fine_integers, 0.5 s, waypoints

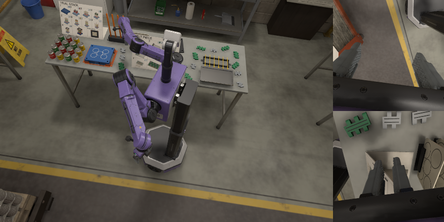R 579 -435 208, -1 0 -100, 44 -90 0, 19. L -8 473 355, 0 0 -100, -29 -96 0, 94. Base. Camera -201 816 1525, 13 -49 -86, -93 -37 7
57879,-43541,20752,-30594,-7050,91,1925,-752,47312,35531,-31064,4677,0,9400,0,0,0

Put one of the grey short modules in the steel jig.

61852,-44154,5360,-31105,-4395,-50,1838,-743,47294,35542,-31059,4676,11,9400,17,0,-3
